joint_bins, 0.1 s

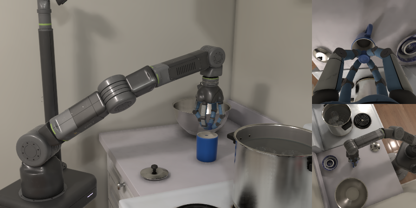R joints -12 53 68 45 131 -102 -120, 501 359 138, 0 0 -100, 100 -9 0, 26, tips 0 -20 146, 21 0 146, 0 21 146, -21 1 146. Camera 902 -965 603, -40 87 -27, 91 42 0

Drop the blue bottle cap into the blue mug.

132 129 128 136 128 133 130 19 128 128 128 128 128 128 128 128 128 128 128 128
